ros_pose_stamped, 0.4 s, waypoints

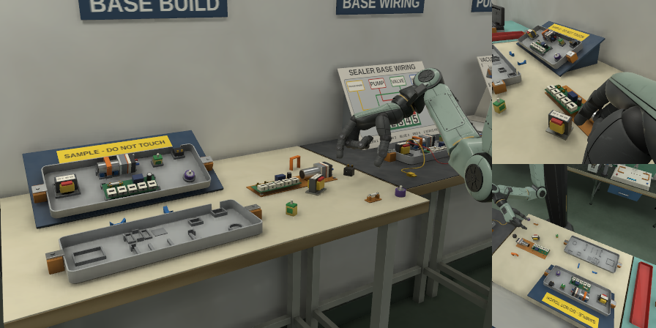R 454 18 92, -19 51 -84, 86 50 10, 53, tips 20 7 148, 20 105 150, 8 53 90, -13 48 80. Base. Camera -296 868 439, 79 -53 -31, -56 -83 -2
pose: {position: {x: 0.4538, y: 0.0179, z: 0.0922}, orientation: {x: -0.465, y: -0.838, z: -0.183, w: 0.218}}
gripper: {position: 0.0528}
thumb: {thumb_x: 0.0197, thumb_y: 0.0071, thumb_z: 0.1484}
index: {index_x: 0.0195, index_y: 0.1052, index_z: 0.1498}
middle: {middle_x: 0.0081, middle_y: 0.0528, middle_z: 0.0897}
ring: {ring_x: -0.0133, ring_y: 0.0484, ring_z: 0.0798}
base: {forward: 0.0000, left: 0.0000, turn_left: 0.000}

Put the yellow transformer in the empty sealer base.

pose: {position: {x: 0.4602, y: 0.0303, z: 0.0934}, orientation: {x: -0.320, y: -0.932, z: -0.151, w: 0.078}}
gripper: {position: 0.0536}
thumb: {thumb_x: 0.0198, thumb_y: 0.0061, thumb_z: 0.1484}
index: {index_x: 0.0196, index_y: 0.1058, index_z: 0.1498}
middle: {middle_x: 0.0082, middle_y: 0.0529, middle_z: 0.0897}
ring: {ring_x: -0.0133, ring_y: 0.0484, ring_z: 0.0792}
